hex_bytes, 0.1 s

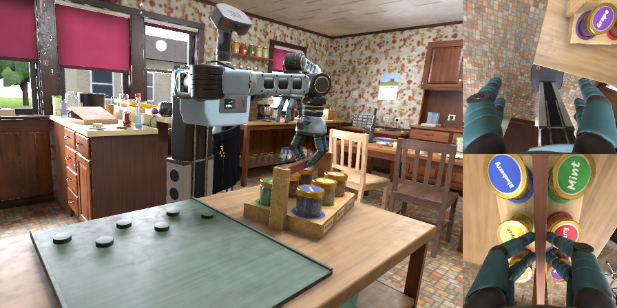R 236 180 885, 0 100 0, -82 0 57, 12, tips 19 -13 131, 19 15 131, -19 15 131, -19 -13 131. L 237 82 1222, 0 100 0, -58 0 -81, 112, tips 19 66 131, 19 -66 131, -19 -66 131, -19 66 131. Base. Camera 340, 1 19 98, 100 -5 0

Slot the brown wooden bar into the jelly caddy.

8008007B5800800800D078007BE80480083C8038008428038007BD804800800800800800800000800800800800800800800800800800800800800800800
